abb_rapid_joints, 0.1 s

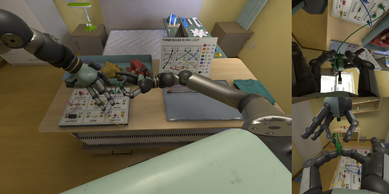R joints 32 53 -46 113 -27 31 143, 480 -21 285, 7 100 1, 100 -7 0, 5, tips 0 -13 129, 23 82 143, 0 9 130, -23 83 143. L joints 111 39 -100 112 -56 25 -13, 483 27 305, -5 -50 -86, 99 -10 0, 23, tips 0 21 145, 23 -103 129, 0 -19 146, -23 -100 131. Torso joints 769. Base. Head -19 54. Camera 124 -24 686, 55 -19 -81, -32 -95 0
T_ROB_R: MoveAbsJ [31.7,53.1,-46.2,113.1,-27.1,31.4,142.5], vmax, fine, tool0;
T_ROB_R: g_MoveTo 4.6;
T_ROB_R: Set_thumb [0.0,-13.4,128.7];
T_ROB_R: Set_index [23.0,82.2,143.0];
T_ROB_R: Set_middle [0.0,8.9,130.4];
T_ROB_R: Set_ring [-23.0,82.8,142.8];
T_ROB_L: MoveAbsJ [110.6,39.4,-100.5,112.4,-55.9,25.2,-12.8], vmax, fine, tool0;
T_ROB_L: g_MoveTo 23.0;
T_ROB_L: Set_thumb [0.0,21.3,144.5];
T_ROB_L: Set_index [23.0,-102.7,129.1];
T_ROB_L: Set_middle [0.0,-19.3,146.5];
T_ROB_L: Set_ring [-23.0,-100.4,131.2];
Set_torso [768.9];
Set_base [0.0,0.0,0.0];
Set_head [-18.5,54.1];

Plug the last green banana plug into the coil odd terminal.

T_ROB_R: g_MoveTo 0.0;
T_ROB_R: Set_thumb [0.0,-10.5,127.0];
T_ROB_R: Set_index [23.0,82.8,142.8];
T_ROB_R: Set_middle [0.0,3.0,126.5];
T_ROB_R: Set_ring [-23.0,82.5,143.0];
T_ROB_L: MoveAbsJ [110.5,39.6,-100.1,113.3,-55.8,24.2,-10.9], vmax, fine, tool0;
T_ROB_L: g_MoveTo 23.7;
T_ROB_L: Set_thumb [0.0,22.2,144.5];
T_ROB_L: Set_index [23.0,-102.1,129.5];
T_ROB_L: Set_middle [0.0,-20.8,146.5];
T_ROB_L: Set_ring [-23.0,-103.0,128.6];
Set_base [0.1,0.0,0.0];
Set_head [-18.4,54.1];
